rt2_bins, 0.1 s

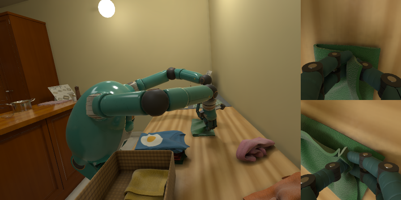R 592 -28 820, 1 48 -88, 40 -80 -44, 0, tips 0 -12 145, 12 2 146, -12 3 147. L 575 166 816, -14 0 -99, 99 -1 -14, 0, tips 0 7 146, 12 -6 148, -12 -5 147. Base. Camera 512 -887 1156, -24 95 -18, 97 22 -12

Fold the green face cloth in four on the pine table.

0 128 128 128 127 128 127 255 128 128 128 128 128 128 128 128 128 128 128 128 128 128 128 255 128 128 128 128 128 128 128 128 128 128 128 128
